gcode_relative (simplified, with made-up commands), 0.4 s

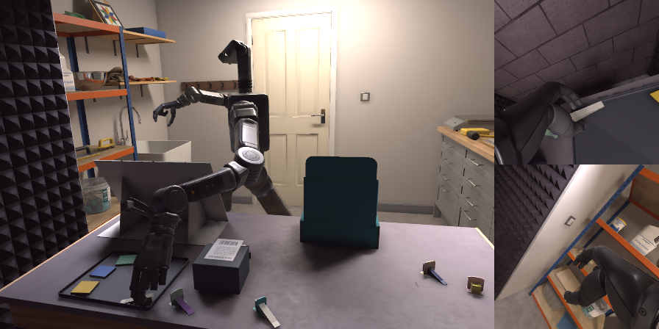R 425 -297 1204, 41 11 -91, 87 24 42, 57, tips 15 10 124, 24 83 126, 7 83 125, -10 40 67, -21 39 59. L 296 842 934, 19 -2 -98, -11 -99 0, 30, tips 15 -24 125, 24 -69 125, 6 -69 125, -10 -41 66, -21 -40 59. Base. Camera 75 1575 1414, -5 -97 -24, -100 6 -4

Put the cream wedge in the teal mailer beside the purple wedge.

T1 G91 G1 X0.0 Y0.0 Z0.0 A0.0 B0.0 C0.0 S57.6
T2 G91 G1 X0.5 Y-0.9 Z-6.6 A0.0 B0.0 C0.0 S28.2
T2 M100 (thumb) 0.0 -3.0 0.8
T2 M100 (index) 0.8 2.4 0.8
T2 M100 (middle) 0.0 2.1 0.0
